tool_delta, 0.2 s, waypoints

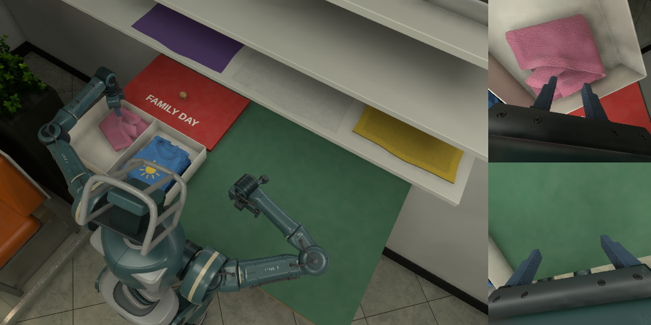R 68 1241 517, 3 100 9, 81 3 -59, 101. L -480 1303 986, -1 100 1, -22 -1 97, 42. Base. Camera 1420, 5 87 49, 100 -5 0

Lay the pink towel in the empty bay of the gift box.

R500500500 L492492500500500518503 B500500500
